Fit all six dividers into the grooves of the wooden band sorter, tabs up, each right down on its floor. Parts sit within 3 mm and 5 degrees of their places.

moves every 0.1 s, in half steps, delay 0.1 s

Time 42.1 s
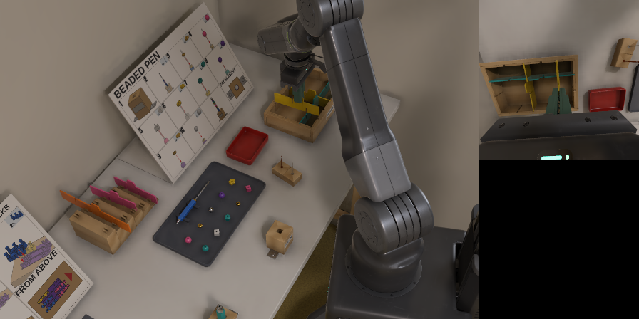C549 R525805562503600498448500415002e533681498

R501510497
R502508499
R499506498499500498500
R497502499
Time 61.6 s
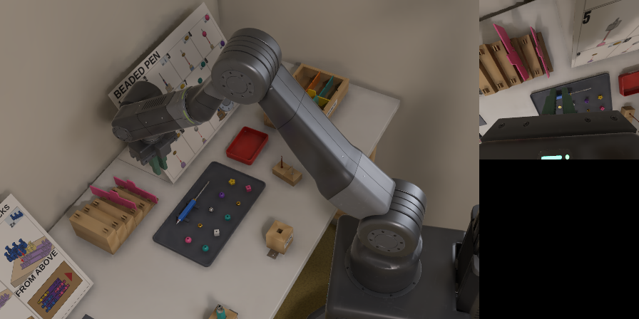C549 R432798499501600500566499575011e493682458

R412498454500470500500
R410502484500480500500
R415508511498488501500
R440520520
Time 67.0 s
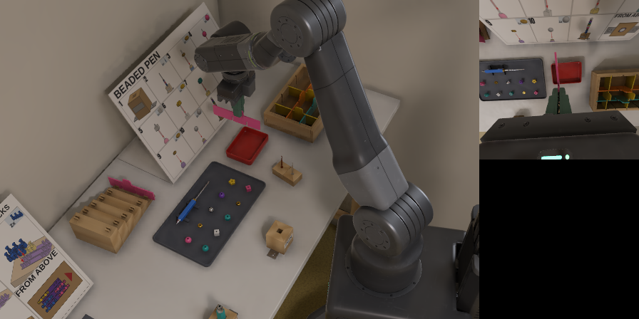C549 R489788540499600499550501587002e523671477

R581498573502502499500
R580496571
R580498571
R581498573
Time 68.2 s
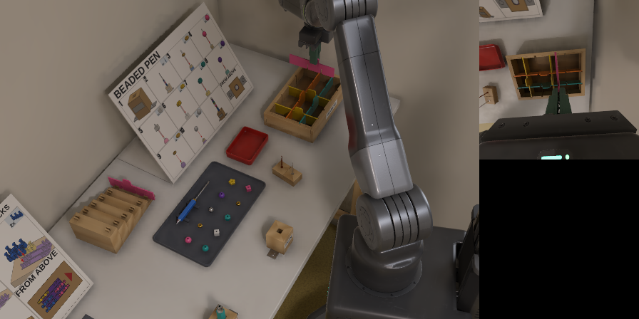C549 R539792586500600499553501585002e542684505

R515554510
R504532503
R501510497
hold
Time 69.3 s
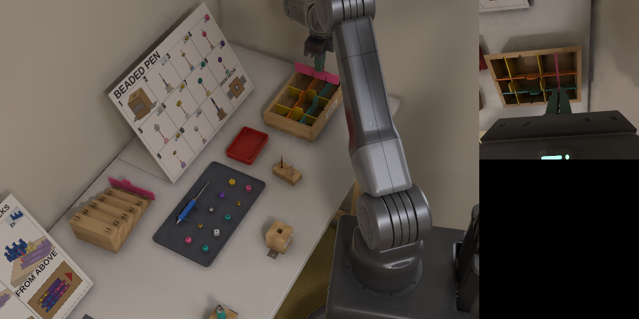C549 R541802589500600500553500585002e542691512

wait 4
R499510498498500496500
R499522498496500493500
R500522500497500495500
R502514499
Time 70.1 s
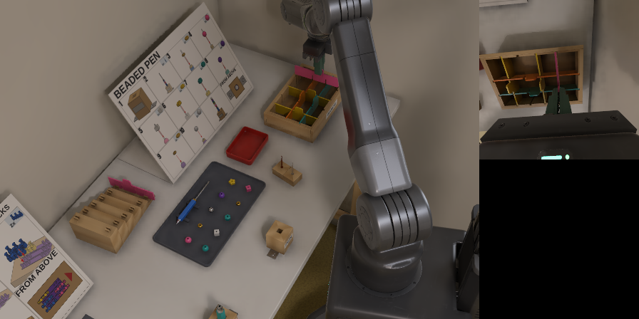C549 R541805589503600498553500585002e541693513

R501508497
R499506498
R497504499
R497502499
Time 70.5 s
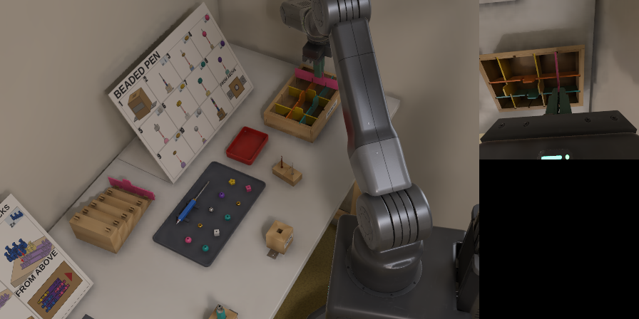C549 R541807589503600498553500585002e541694514

R499504498
R499508498
R501510497502500504500
R501514497503500505500
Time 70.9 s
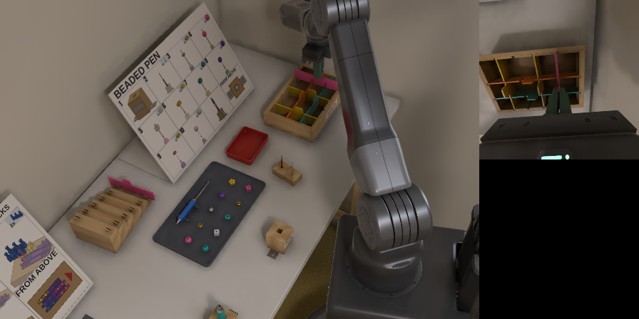C549 R541808589503600498553500585002e541695515

R501516497503500505500
R501518497502500504500
R501518497
R501518497
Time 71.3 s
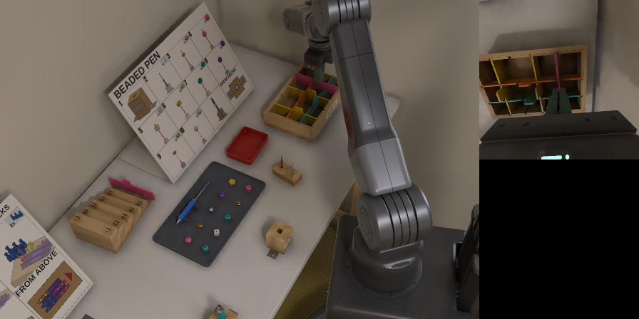C549 R541812589500600500553500585002e541696516

R499514498
R499510498
R501506497
hold
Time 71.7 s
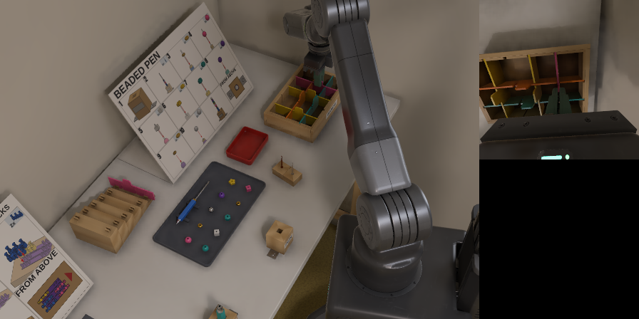C549 R541815589500600500553500585002e541697517

hold
R501502497500500500514
R501502497500500500509
hold
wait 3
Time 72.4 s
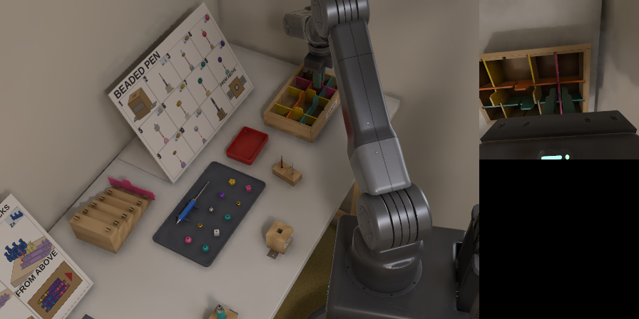C549 R541816589500600500553500585011e541698517

hold
R499498498
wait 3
R501472497
R500444496
R493420490
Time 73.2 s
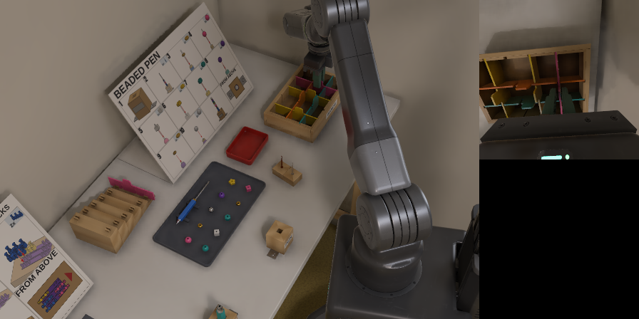C549 R541814589500600500553500585011e541696516

R480412479
R459430456
R439460435
R428484427
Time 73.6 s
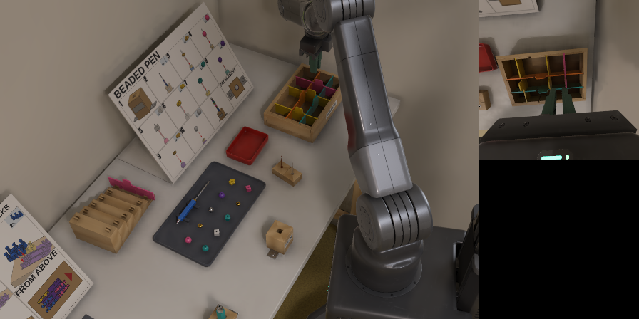C549 R536797583500600500553500585011e540686507

R426496424
R425500422
R425498422
R427498421
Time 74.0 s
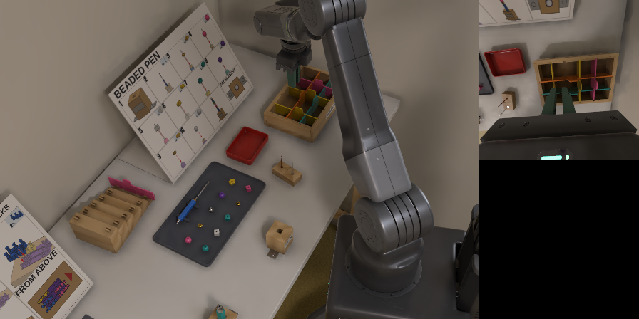C549 R520795567500600500553500585011e533679496

R428498423
R426498424
R425498422
R425498422
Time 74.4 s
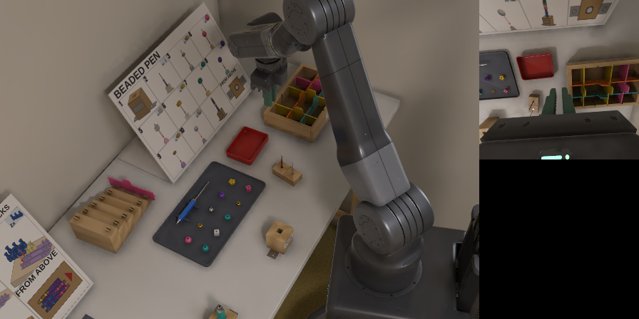C549 R503795550500600500553500585011e526674485

R428498423
R428498423
R426498424
R427500421
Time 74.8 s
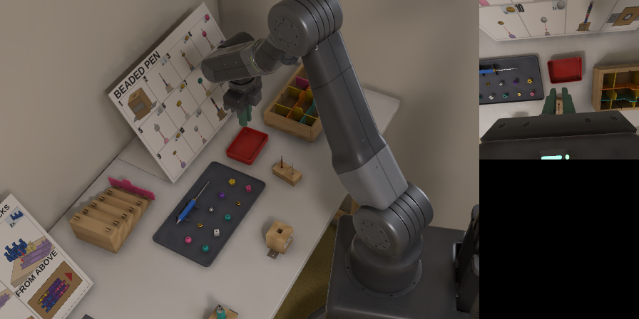C549 R484795531500600500553500585011e517671473

R425498422
R424498425
R425498426
R422498428
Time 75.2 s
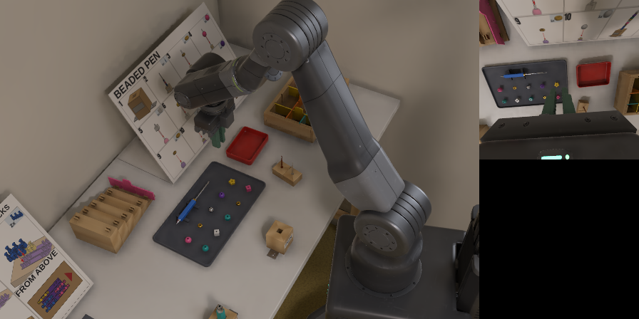C549 R469795516501600500553500585011e512671466

R417498433499502503500
R414500439
R410498446
R405498462500500500500
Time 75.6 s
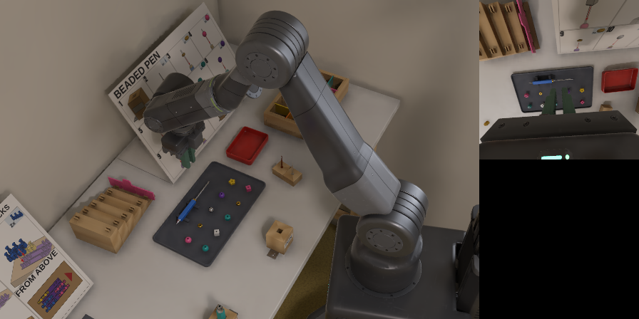C549 R450795501500600500554500584011e504674459

R401498480
R402500511
R408502535
R418514546
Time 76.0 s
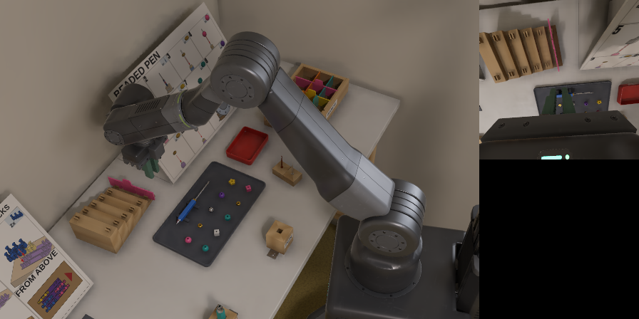C549 R425795498501600500554499584011e489686458

R430530544
R457544530
R481548512
R496530502
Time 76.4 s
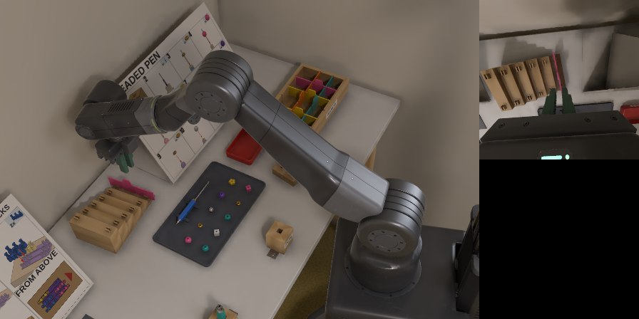C549 R413802506501600500554500584011e480696463

hold
hold
hold
hold
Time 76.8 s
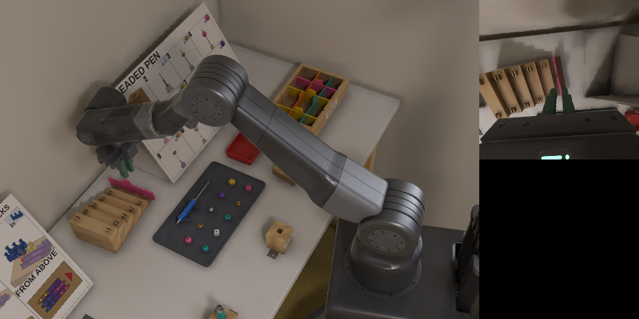C549 R412806507500600500554500584011e479699463

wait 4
R491498505500488500500
R481498508500478500500
R487500505500484500500
hold
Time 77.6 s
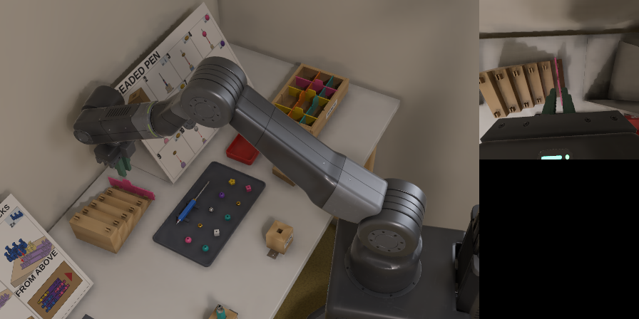C549 R410805508500600500546500589011e478700464

hold
hold
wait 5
R502510499
R501524497
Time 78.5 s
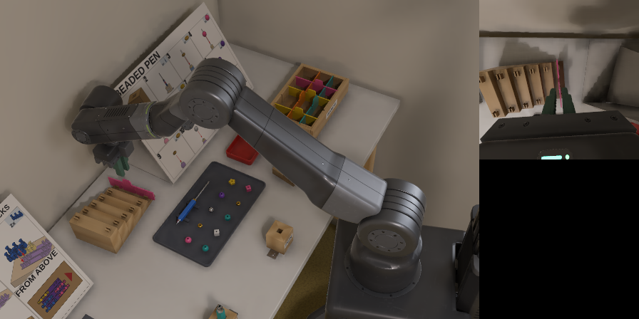C549 R409806508500600500544500590011e477701464

R501532497
R502534499
R504534498
R502530499
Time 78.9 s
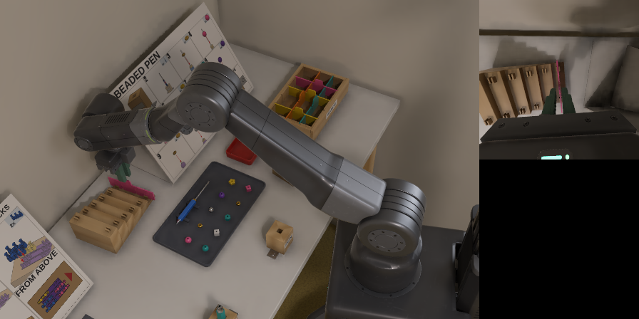C549 R409812508500600500544500590011e475704465

R502520499
R502512499
R502504499
R502500499
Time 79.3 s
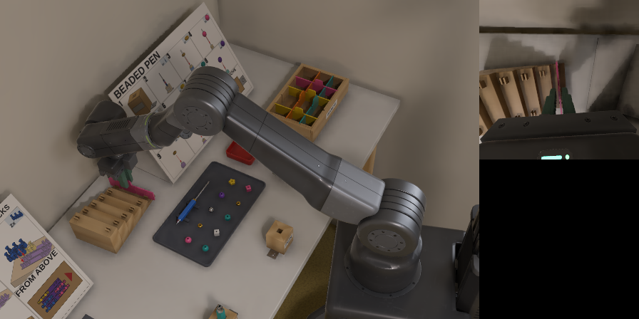C549 R409818508500600500544500590011e474707465

R502498499500500500489
hold
hold
hold
hold
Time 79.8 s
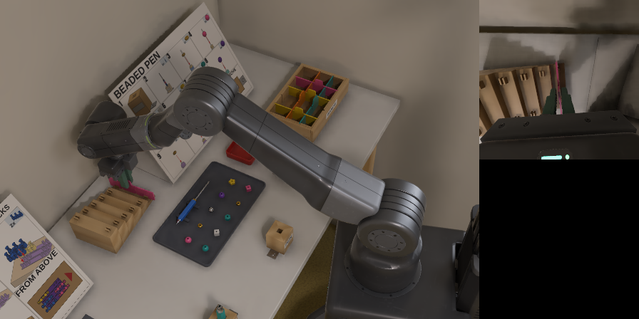C549 R409818508500600500544500590002e474707466

hold
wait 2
R502474499
R502448499
R502420499
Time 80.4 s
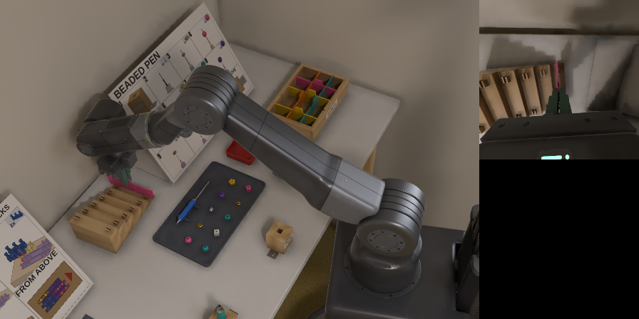C549 R409814508500600500544500590002e474706465

R504406495
R526412484
R550432471500502500500
R575460463500508500500
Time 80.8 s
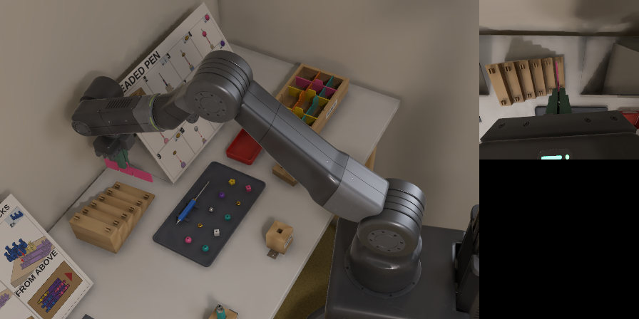C549 R413796506500600500544500590002e481695462

R593486467500516500500
R601498490500536500500
R603498516499554498500
R598498536499566498500
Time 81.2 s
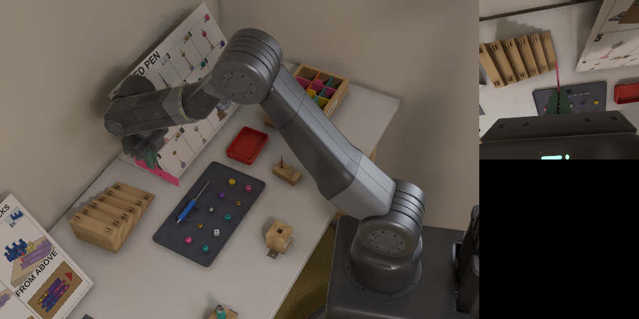C549 R436793502500600500567500575002e497679459

R595500547500572500500
R590500554500574500500
R584498557500574500500
R582498556500574500500
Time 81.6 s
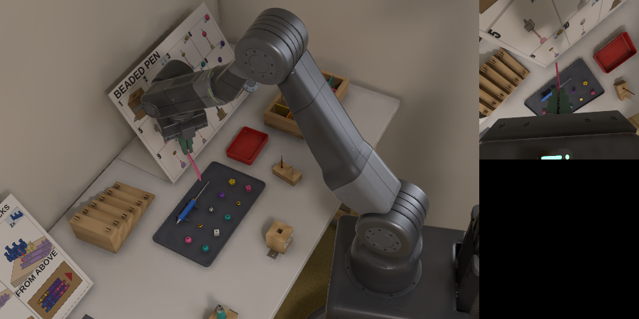C549 R454793512499600500594501534002e505675463

R580498557502574499500
R581498559502574499500
R581498559500574500500
R580498557500574500500
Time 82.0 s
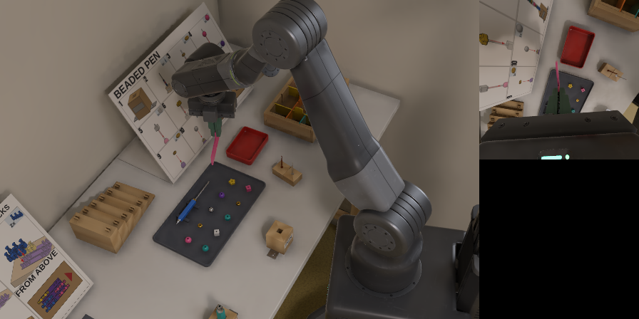C549 R474793528499600500595501470002e515672472

R580498557500574500500
R580498557500572500500
R581498559502572499500
R581498559501574497500
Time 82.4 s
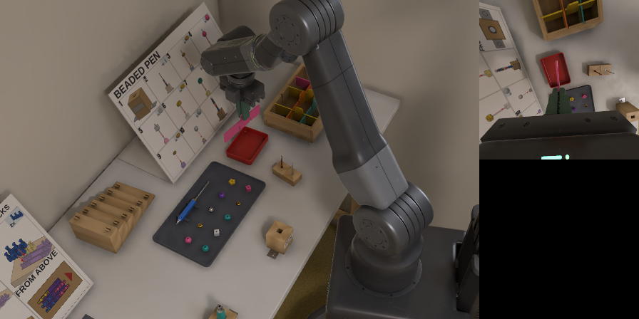C549 R490793539499600500569500428002e521672477

R578498558500574500500
R578498558500574500500
R580498557502574499500
R580498557502574499500
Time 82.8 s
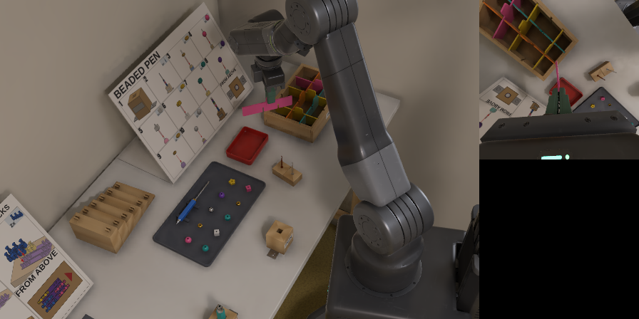C549 R507793553499600500518500402002e528673485

R579500556500574500500
R577508557500572500500
R572520550501566497500
R550536535501546497500
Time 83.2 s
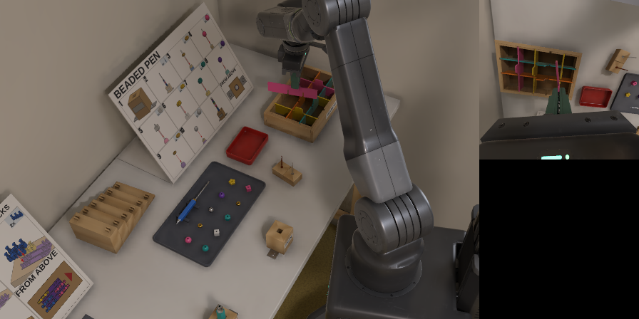C549 R525794566499600500462499407002e535676494

R525542518502524499500
R509528504
hold
hold
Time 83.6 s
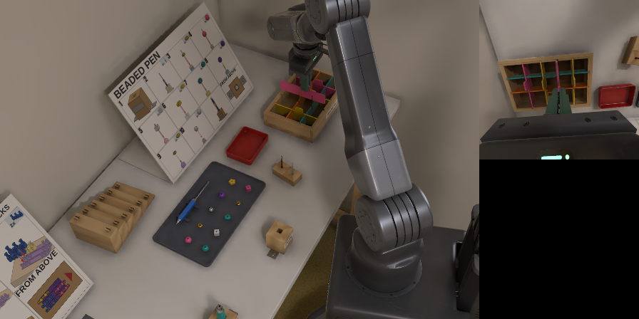C549 R530802570500600500447500415002e537681501

hold
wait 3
R502512499498500496500
R502524499495500494500
R501522497
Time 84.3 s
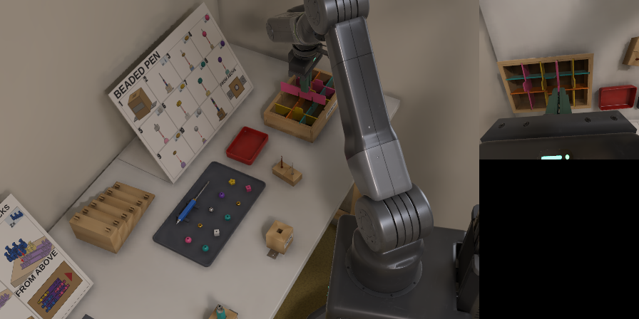C549 R530803570502600499448500415002e536682501

R501514497499500498500
R501508497
R500508500
R498504501
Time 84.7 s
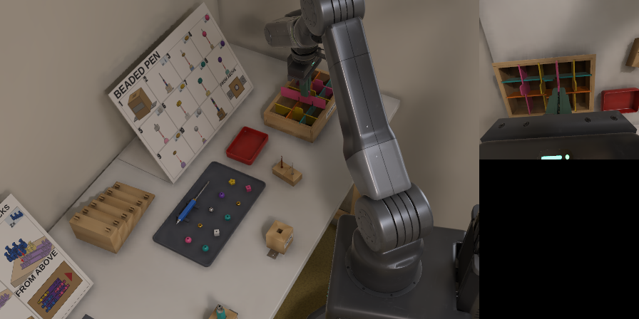C549 R530807570504600497448500415002e535685504

R497502499
R499504498
R501508497503500501500
R501510497504500503500
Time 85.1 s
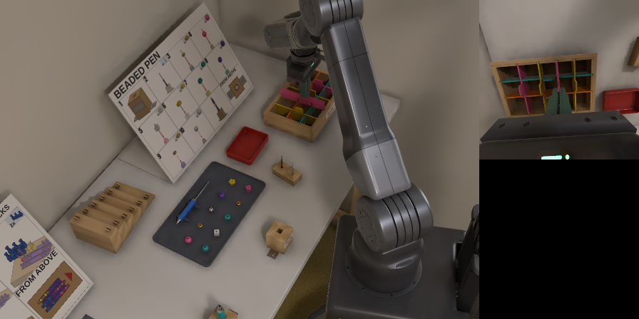C549 R530808570503600498448500415002e535686504

R501510497503500505500
R503514496503500505500
R504518498502500504500
R501518497
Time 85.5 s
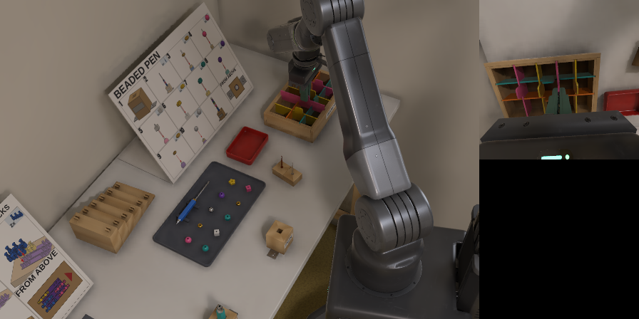C549 R530811570500600500447500415002e535686505

R501518497
R501516497
R501512497
hold
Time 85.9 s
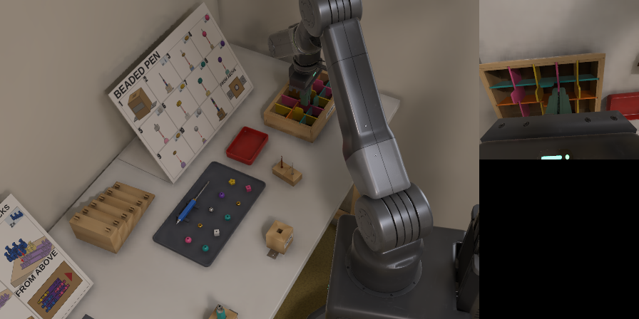C549 R530815570500600500447500415002e535688507

hold
R501502497500500500514
R501502497500500500509
hold
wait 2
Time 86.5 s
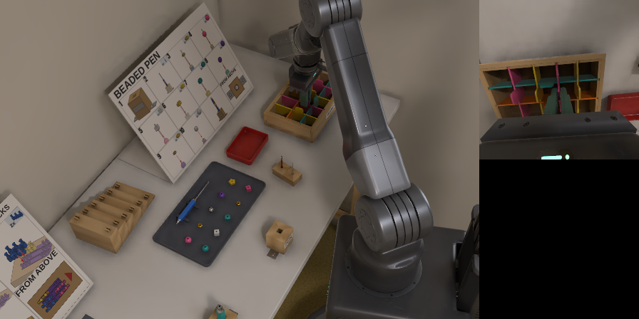C549 R530816570500600500447500415011e535688507

R500498500
hold
hold
R501476497
R501452497
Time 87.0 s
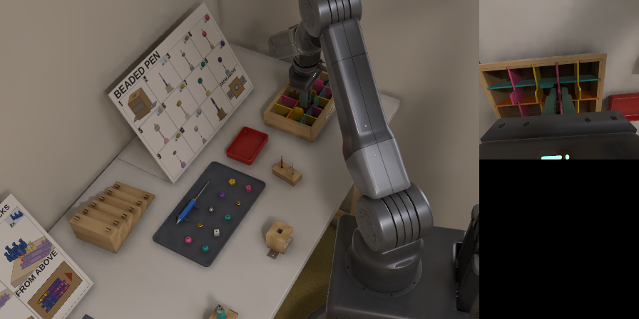C549 R530816570500600500447500415011e535689507

R503430492505500502500
R506418486511500503540
R513420473519500506540
R517430464527500508540
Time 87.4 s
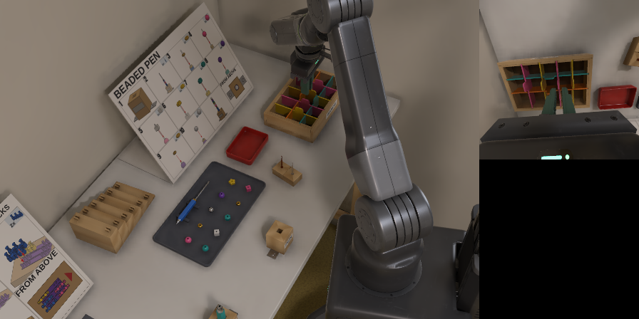C549 R531800568498600506447504415011e538679499

R520438460531500511540
R520444460531500511540
R519446458530500509540
R519444458531500508540
